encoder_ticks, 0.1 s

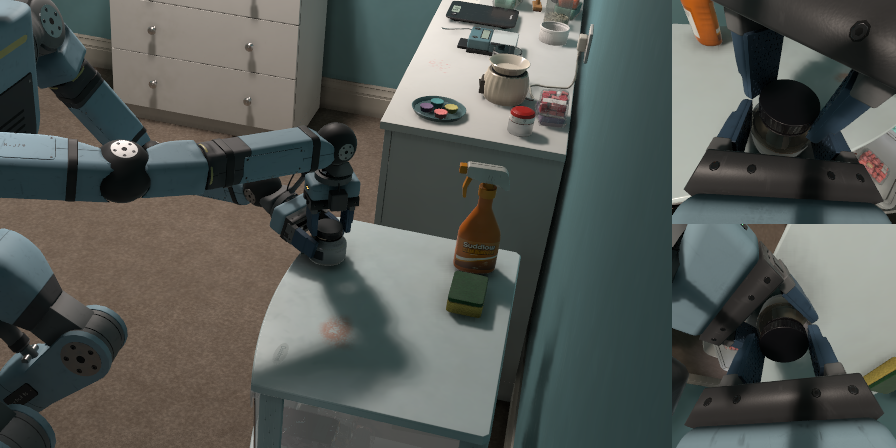R joints 82 -24 -81 22 -104 88 104, 717 174 869, 0 0 -100, 85 52 0, 55. L joints 24 24 -29 99 -157 33 10, 710 177 831, 87 -43 -24, -44 -90 0, 71. Torso joints 196. Camera 1047 -1387 1856, -17 83 -53, 97 25 8
2981,1780,1124,2303,868,3046,3234,55,2325,2316,1718,3173,262,2420,2158,71,196

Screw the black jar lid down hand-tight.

2981,1780,1123,2303,868,3046,3217,49,2325,2316,1719,3174,262,2420,2158,60,196
